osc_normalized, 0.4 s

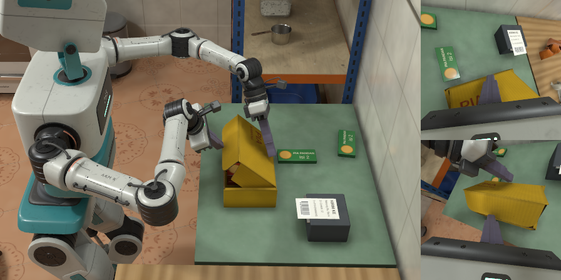R 458 21 984, 40 42 -81, 19 -91 -38, 0. L 619 18 957, 28 -45 -85, -14 -89 43, 0. Base. Camera 466 -1223 2083, -2 76 -66, 100 1 -1

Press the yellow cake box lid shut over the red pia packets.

[0.056, -0.004, -0.044, 0.000, 0.028, 0.001, 1.00, -0.272, -0.008, 0.136, 0.000, 0.000, 0.000, 1.00, 0.000, 0.000, 0.000]
